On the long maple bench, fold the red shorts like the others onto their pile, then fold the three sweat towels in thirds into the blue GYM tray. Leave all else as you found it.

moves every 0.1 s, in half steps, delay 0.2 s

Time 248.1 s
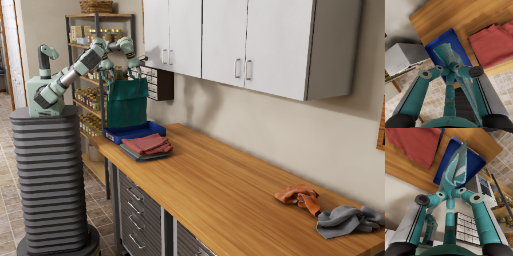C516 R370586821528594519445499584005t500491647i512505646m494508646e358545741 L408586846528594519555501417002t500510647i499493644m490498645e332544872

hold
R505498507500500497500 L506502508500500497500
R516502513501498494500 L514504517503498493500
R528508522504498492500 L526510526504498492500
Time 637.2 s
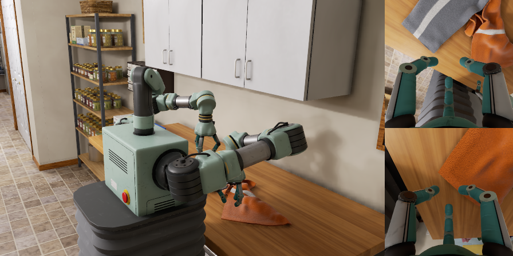C516 R536667577500600500600500498044t500470647i526515647m474515646e571585521 L510637631500600500599500513049t500533647i528484646m472484647e446587659

R498510501502458499500 L495498496500490500500
R498510501502458499500 L497496495500490500500
R498510501503458498500 L495496493500490500500
R498510501503458498500 L495496493500488500500
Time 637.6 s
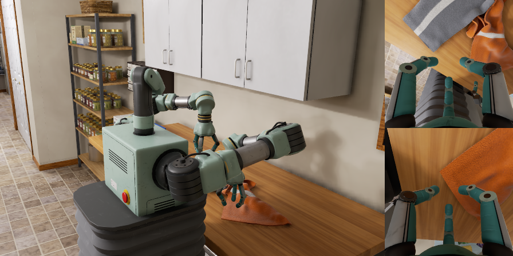C516 R536669578501600500597499526044t500470647i526515647m474515646e571585522 L509638631500600500598500520049t500533647i528484646m472484647e446588659

R498510501502456499500 L495498496500488500500
R498510501502456499500 L497498495500488500500
R498510501502458499500 L497498495500488500500
R498510501503458498500 L497498495500488500500
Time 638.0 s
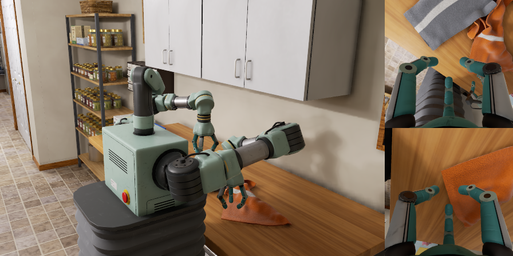C516 R536672579501600502586498552044t500470647i526515647m474515646e570585523 L509637630500600500596500527049t500533647i528484646m472484647e445588659

R498510501502458496500 L497498495500488500500
R498510501500458497500 L497496495500490500500
R498510501502458499500 L497496495500490500500
R498510501502458499500 L497496495500488500500
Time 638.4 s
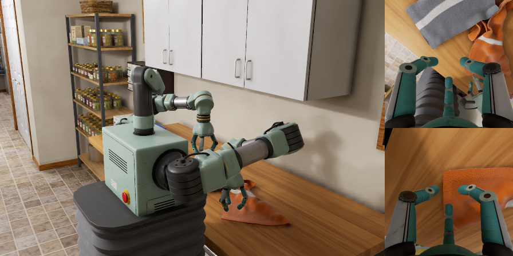C516 R536674580502600504568496574044t500470647i526515647m474515646e570585524 L508638630500600500594500535049t500533647i528484646m472484647e445589659

R498512501503458498500 L498498494501488502500
R498512501503458498500 L498498494501488502500
R498512501502458499500 L500498493500490500500
R497508500502464499500 L498496494500492500500
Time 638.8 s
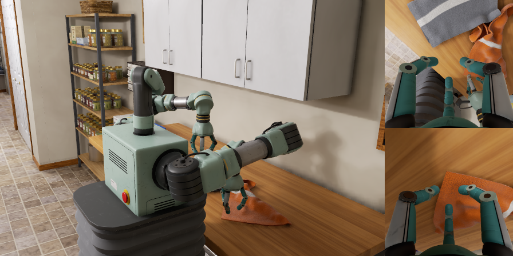C516 R536676580502600505548495588044t500470647i526515647m474515646e569586525 L508637630500600500591500541049t500533647i528484646m472484647e445589660

R499506498502474499500 L499496496502494499500
R498502497502486499500 L499496496502496499500
R499500498500494500500
hold
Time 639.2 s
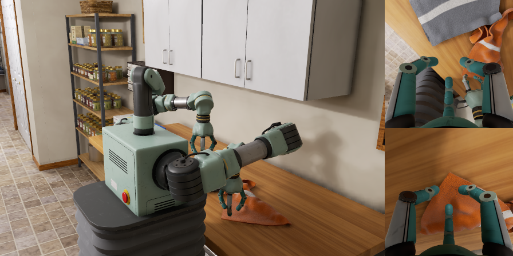C516 R536679581501600507523493597044t500470647i526515647m474515646e569586526 L508637630500600500588500547049t500533647i528484646m472484647e445589659

hold
hold
hold
hold
L501498494
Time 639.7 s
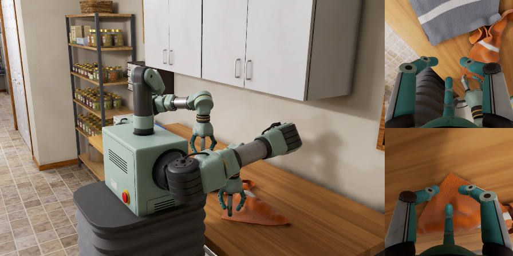C516 R536679582501600507520493598044t500470647i526515647m474515646e569586526 L508637629500600500588500548049t500533647i528484646m472484647e445589659

hold
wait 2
R499502496
R498506494500502500500e505516497
R497514492
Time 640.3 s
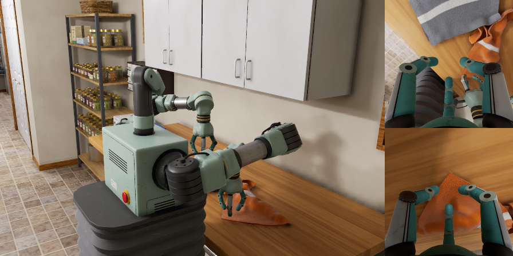C516 R536679582501600507520493598044t500470647i526515647m474515646e569586526 L508638629500600500588500548049t500533647i528484646m472484647e446589659

R495518493500504500500
R497520492
R497520492502504499500
R497518492
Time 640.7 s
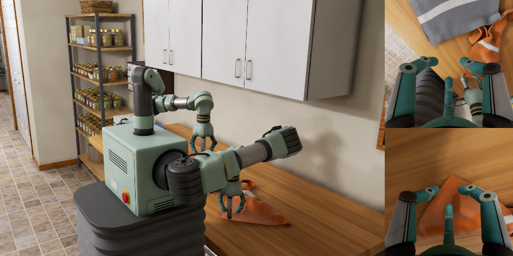C516 R535682581501600506521493598044t500470647i526515647m474515646e569589526 L508638629500600500588500548049t500533647i528484646m472484647e446590659

R495514493
R497506495500502500500
hold
hold
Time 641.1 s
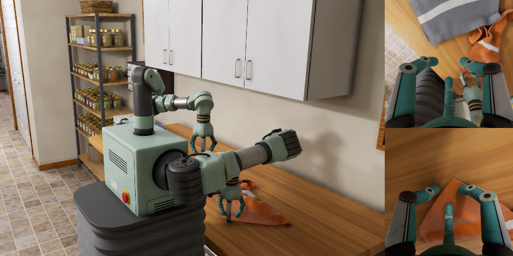C516 R535686580502600507523493597044t500470647i526515647m474515646e569592526 L508638629500600500588500548049t500533647i528484646m472484647e446590659

R500498497t500505500i496498500m503498500
R500498500t500506500m504498500
R501498502502500499500i496497500
Rt500506500i496497500m504498500
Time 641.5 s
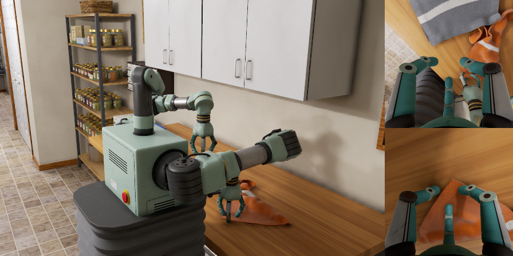C516 R535686580502600507524493597041t500472647i525514647m475515646e569592526 L508638629500600500588500548049t500533647i528484646m472484647e446590659

R500500500t500506500i496498500m504498500
R500500500t500506500i495498500m504498500
R500500500502500499500t500506500i495498500m504497500
R500498500t500506500i496498500m504497500
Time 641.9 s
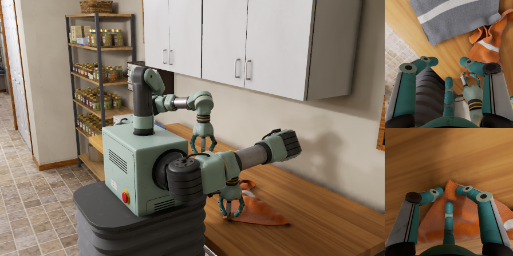C516 R535686581502600508524492597031t500478647i521512647m478513647e569592526 L508638629500600500588500548049t500533647i528484646m472484647e446590659

R500500500t500506500i496498500m504498500
R500500500t500506500i496498500m504498500
R500500500503500500500t500506500i496498500m505498500
R500500500t500506499i496498500m505498500
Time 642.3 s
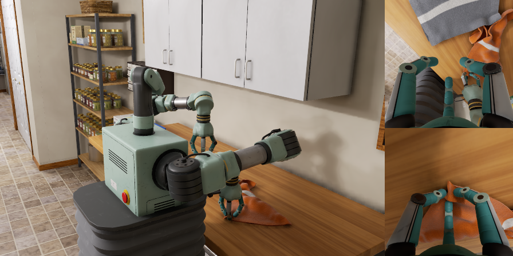C516 R535686582503600508524491597019t500486647i516509647m483510647e569592527 L508638629500600500588500548049t500533647i528484646m472484647e446590659

R500500500t500506499i496498500m505497500
R501500502t500506499i496498500m505497500
Rt500506500i496497500m505497500
R498500501502500499500t500507499i495497500m505496500
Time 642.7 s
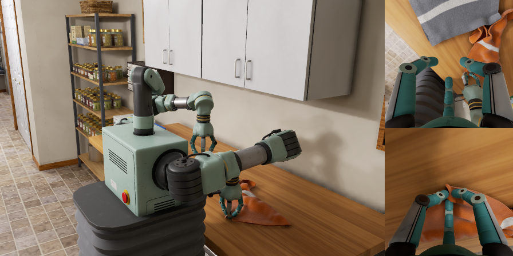C516 R536686582502600509524490597010t500491647i513507647m486508647e569592526 L508638629500600500588500548049t500533647i528484646m472484647e446590659

Rt500502498m506496499
R500502500i494496499m507496499
Rt500509496i493495496m508495496
Rt500519492i483490489m517490489
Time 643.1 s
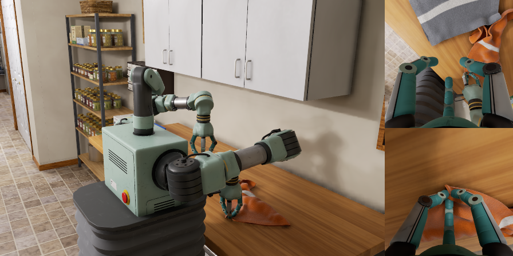C516 R536685583503599510524489597006t500491649i510507648m490507648e569592527 L508637629500600500588500548049t500533647i528484646m472484647e446590659

Rt500526485i474485480m525485480
Rt500527483i472483477m527483477
Rm527482477
hold
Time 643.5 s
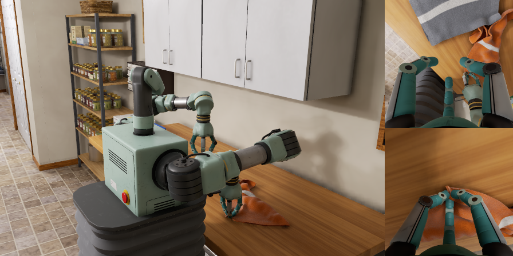C516 R536685583503599510524489597004t500494648i509507648m491507648e569592527 L508638629500600500588500548049t500533647i528484646m472484647e446590659

hold
R497488495502502499500 L501496494500496500500
R494474492503506498500 L501496494500494500500
R491454487507510495500 L501496492498490501500
R489440484510514493500t500525484 L503496491498486501500
R486432480510518493500 L502496489500484500500
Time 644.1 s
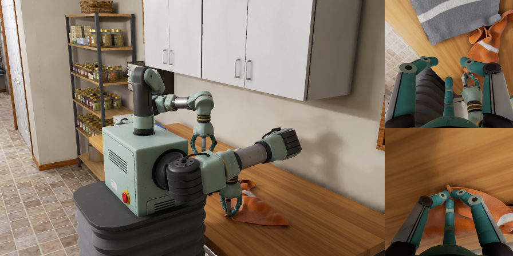C516 R535683582504599511526488596003t500494648i509508648m491508648e569591526 L509637629500600500587500550049t500533647i528484646m472484647e446590659

R484432477508524494500 L501498487500484500500
R484432474507526495500 L499498488500484500500
R485434471505528497500 L499498488500484500500
R485436469505528497500 L499498488500484500500
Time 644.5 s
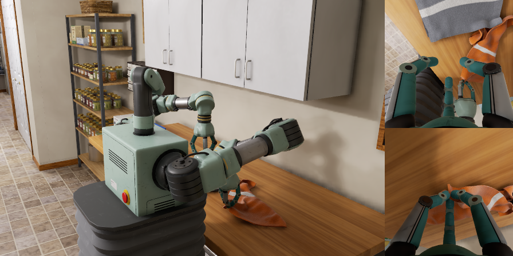C516 R533671579510598516537481591003t500494648i509508648m491508648e569582524 L509637627500600499581501558049t500533647i528484646m472484647e447590659

R489436466503530498500 L501498487500484500500
R493436466503530498500 L501496487500484500500
R498436465502530499500 L501496487502486499500
R501434463500530500500 L501496484502486499500
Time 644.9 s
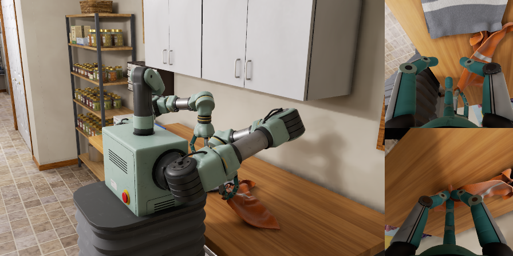C516 R531659574515597517553478582003t500494648i509507648m492508648e568573520 L509638626500600499574501567049t500533647i528484646m472484647e448591659

R503432462498532501500 L501498484500486500500
R505434458498532501500 L501498484500484500500
R505436458500532503500 L502498486500484500500
R504440461500532503500 L502498486500486500500
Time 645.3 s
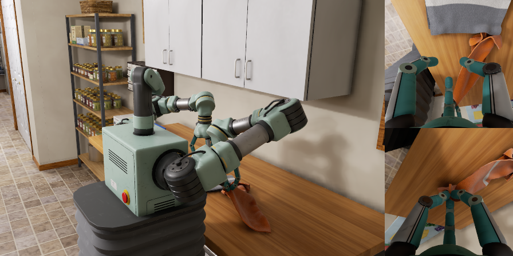C516 R531648568518597514567477571003t500494648i509507648m492508648e568565515 L510637624500600500569500573049t500533647i528484646m472484647e450591659

R505446465498534504500 L501496484500486500500
R508454470497534507500 L501496484500484500500
R512460475499534508500 L501496487500482500500
R518464477498536511500 L502498489500482500500
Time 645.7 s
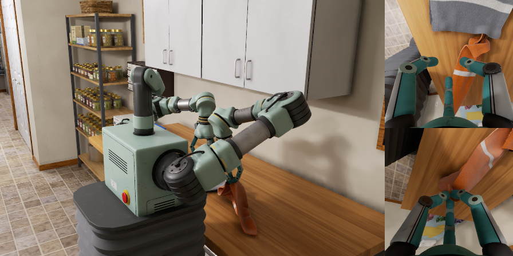C516 R533636561518598509582480553003t500495648i510507648m492508648e567558507 L510637622500600500560500580049t500533647i528484646m472484647e452592659

R524466478499536513500 L501498487500482500500
R529470482499536513500 L501498487500482500500
R531474485499534513500 L499498488501482502500
R529482489500528510500 L499498491500484500500
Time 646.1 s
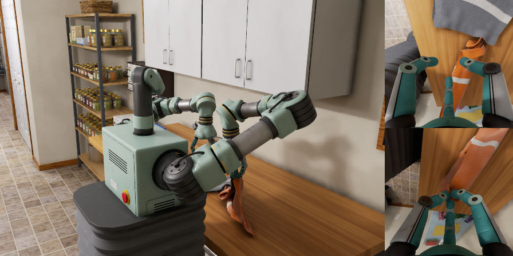C516 R536630557512599504594487533003t500494648i510507648m492508648e569556500 L511637620500600499550500586049t500533647i528484646m472484647e453593658

R524488493500522507500i472483478 L499496491500488500500
R511492495500512503500 L498496494
hold
R499496498
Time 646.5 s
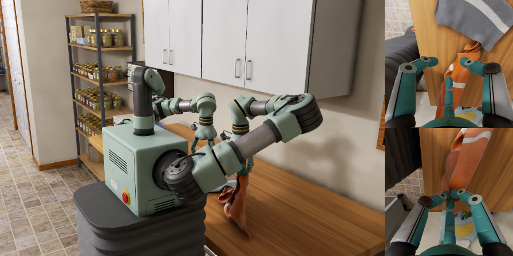C516 R541627555507600502598493517003t500494648i510507648m492509648e571557493 L511637619500600499542500591049t500533647i528484646m472484647e454594658

R499498498
hold
hold
hold
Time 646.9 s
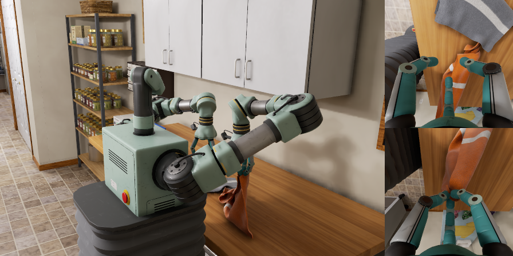C516 R542627555507600502599493515003t500494648i510507648m492509648e571557493 L511637619500600499542500591049t500533647i528484646m472484647e455594658

hold
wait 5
R511498502500508503500 L501498494500496500500
R524498510498514504500 L500498490500492500500e509510499
R543500519496524508500 L501500484500488500500e517512496
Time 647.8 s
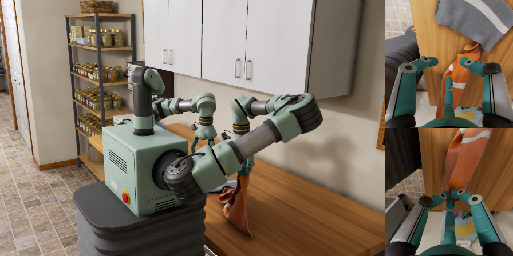C516 R542627555507600502599493515003t500494648i510507648m492509648e571557493 L511637619500600499541501591049t500533647i528484646m472484647e455594658

R555502527495528511500 L503502481500484500500e518510495
R564502529494532512500 L505502479502482499500e524512493
R564504529494532512500 L504502478502482499500e524514493
R562502530495534511500 L503498473500482500500e526508492
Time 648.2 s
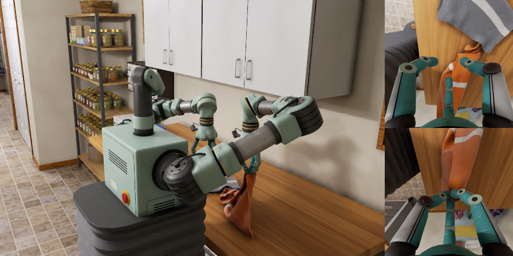C516 R550627560501600498600499500003t500494648i510506648m492509648e571559494 L511638616500600499533501594049t500533647i528484646m472484647e457595658

R559508529495534511500m526481478 L503504473500482500500
R559510529496532508500 L504504471500482500500
R559510529499530506500 L505502469500482500500
R558516528500530503500 L505502469500480500500
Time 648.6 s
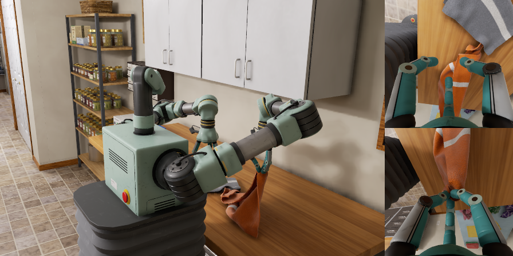C516 R561628565493600495598506481003t500494648i510506648m493509647e573563498 L512639613500600500523500597049t500533647i528484646m472484647e461597657

R557520529501530502500 L507502468500480500500
R557526529501528502500 L508504465500480500500
R555528530501528502500 L509504464500482500500
R554532528501528502500 L508504463500482500500
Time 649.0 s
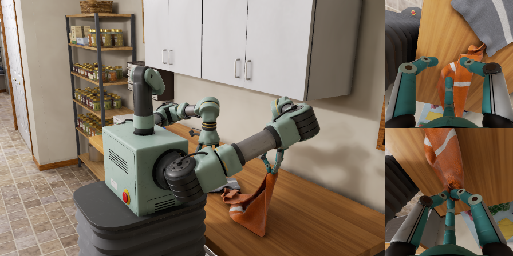C516 R573632572489599496591509459003t500494648i510506648m493509647e573567503 L514640607500600500509500600049t500533647i528484646m472484647e466599655

R552532529501530502500 L508504463500480500500
R549534529500530500500 L510506462500480500500
R547536528502532499500 L510506462500480500500
R542538529502532496500 L511508460500480500500
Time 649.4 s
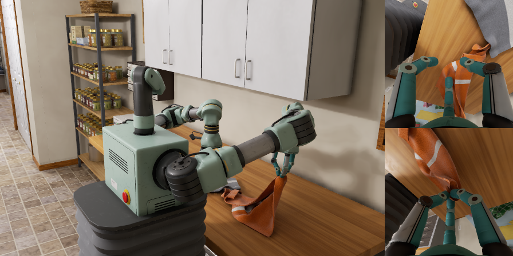C516 R584639579486599499582511443003t500494648i510506648m493509647e573573510 L516641600500600500496500600049t500533647i528484646m472484647e472601652

R542540529502532496500 L513508459500480500500
R539542529501534494500 L515510458500480500500
R537544528501532494500 L515510458500482500500
R530538523502528496500 L511510463500484500500e530506479
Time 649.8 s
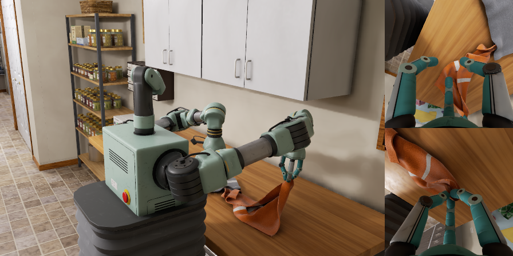C516 R591645584487599501570510429003t500494648i511506648m493509647e572580517 L518643594500600500485500599049t500533647i528484646m472484647e479604648

R521528517502520496500 L508506473500488500500e520498486
R510514508502512496500 L504502485
hold
R496498498
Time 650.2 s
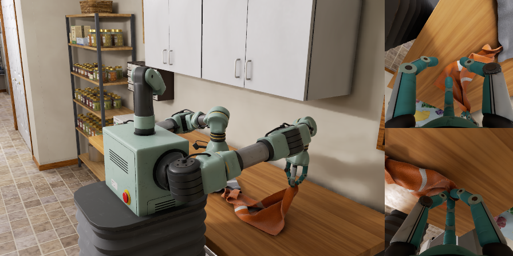C516 R599654590490599504555509417003t500494648i511505648m494509647e570588524 L521645587500600500474500597049t500533647i528484646m472484647e486605644

R495496496500500500500
hold
hold
hold
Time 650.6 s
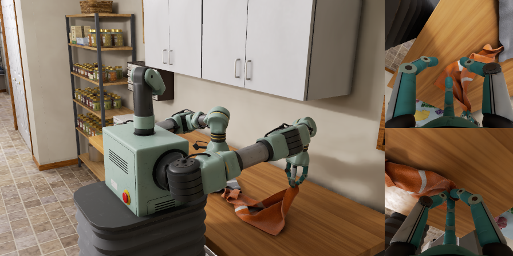C516 R599654590491599505554509417003t500494648i511505648m494509647e570588525 L521645587500600500474500596049t500533647i528484646m472484647e486605643

hold
R495498496
L496498498
hold
R495496496
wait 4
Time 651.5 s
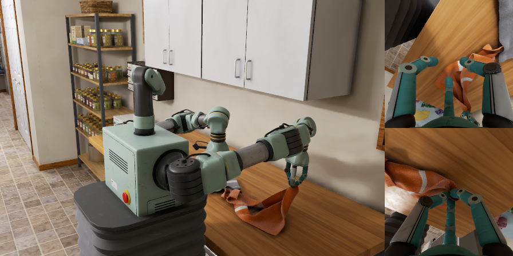C516 R598654590491599505554509417003t500494648i511505648m494509647e570588525 L521645587500600500474500596049t500533647i528484646m472484647e486605644

L510504490500498500500
L523514481500496500500
L540524470500494500500
L551532462500492500500
L559534459502490499500
L561536458502492499500
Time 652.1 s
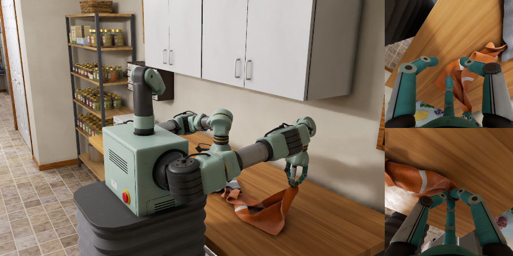C516 R598654590491599505554509417003t500494648i511505648m494509647e570588525 L525648584499600500472500596049t500533647i528484646m472484647e489607641

L561534458499492498500
R495498496 L562534457499492498500
L561532458499490498500
L562532459500492497500
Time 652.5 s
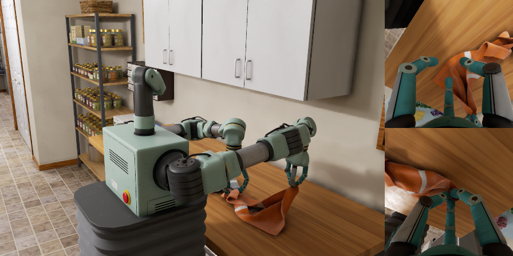C516 R599654590491599505554509417003t500494648i511505648m494509647e570588525 L537655577499600500466500594049t500533647i528484646m472484647e498611632

L562532459500492497500e537510448
L565530460502492499500e537502445
L566526459500492500500
L566524459499492498500
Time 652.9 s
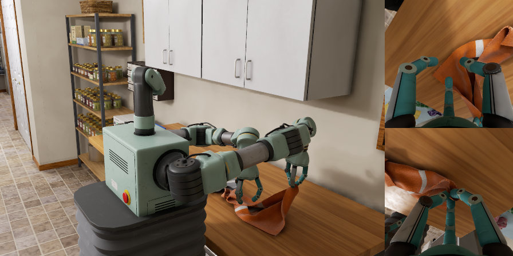C516 R599654590491599505554509417003t500494648i511505648m494509647e570588525 L549661569500600500461500592049t500533647i528484646m472484647e506614622

L568524458499494498500
L566524459500494497500
L565526460500494497500
L564528463502494499500e529500419
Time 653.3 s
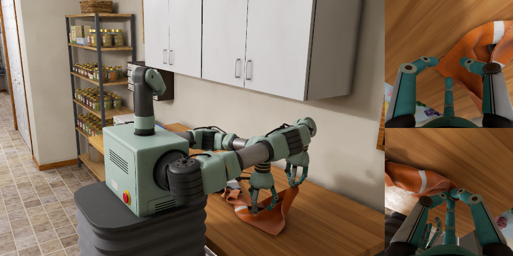C516 R599654590491599505554509417003t500494648i511505648m494509647e570588525 L561666563499600500457500590049t500533647i528484646m472484647e513615610

L561532465503494500500e529494412
L556536468506494501500
L543536475507494503500
L530530484507496503500
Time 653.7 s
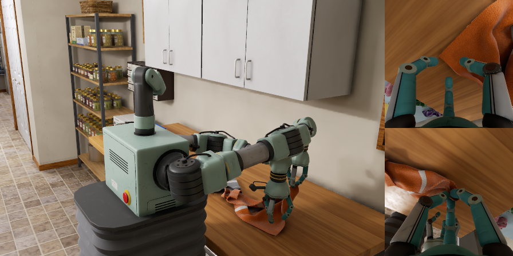C516 R599654590491599505554509417003t500494648i511505648m494509647e570588525 L576673554499600501453499588049t500533647i528484646m472484647e519615595

L516518491506498501500
hold
hold
hold
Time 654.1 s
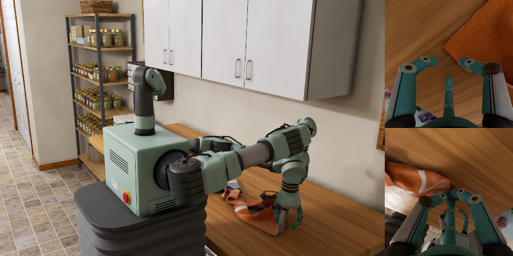C516 R599654590491599505554509417003t500494648i511505648m494509647e570588525 L583679551496600505451494587049t500533647i528484646m472484647e522615580

hold
hold
hold
L493496500
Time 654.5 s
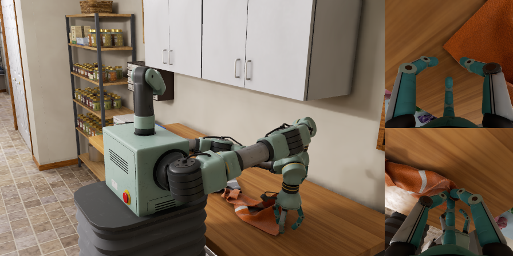C516 R599654590491599505554509417003t500494648i511505648m494509647e570588525 L583679551497600506451494587049t500533647i528484646m472484647e522615580

hold
L492496503
hold
hold
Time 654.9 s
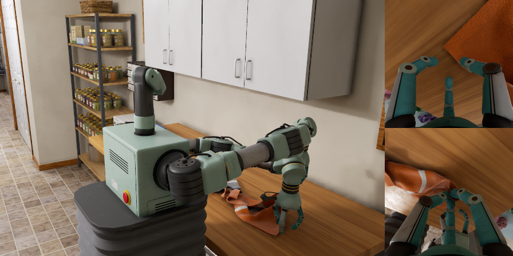C516 R599654590491599505554509417003t500494648i511505648m494509647e570588525 L583679551497600506451494587049t500533647i528484646m472484647e522615580

L496496501
hold
L494498502500498500500
L493504505499494498500
L491510509499490498500
L488516511499486498500
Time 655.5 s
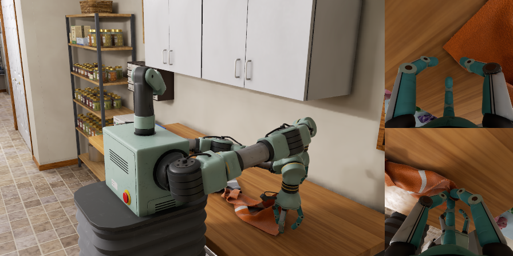C516 R599654590491599505554509417003t500494648i511505648m494509647e570588525 L583679551497600506451494587049t500533647i528484646m472484647e522615581

L488520514500482500500
L488522514500480500500
L489518512499484498500
L490514510499486498500e499508508
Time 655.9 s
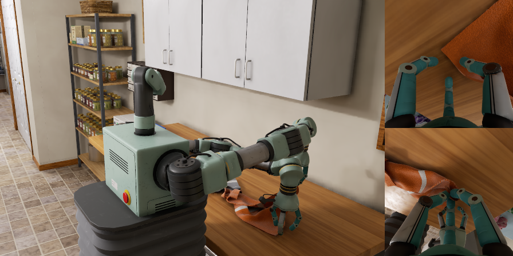C516 R599654590491599505554509417003t500494648i511505648m494509647e570588525 L582682552497600505444494583049t500533647i528484646m472484647e521618583

L491508509e499500506
hold
hold
hold
